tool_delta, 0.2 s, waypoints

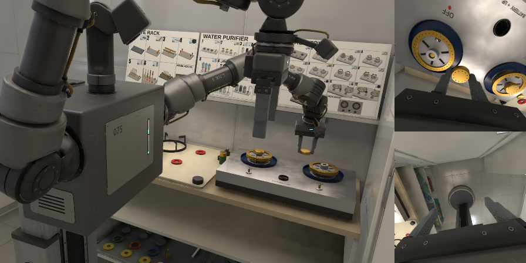R 130 153 564, 0 100 0, -34 0 -94, 110. L 468 453 1260, 4 98 17, -97 0 23, 41. Base. Camera 631, 2 30 95, 100 -5 0

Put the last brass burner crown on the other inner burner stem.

R497500499500500500500 L499502499500500500490 B547500501
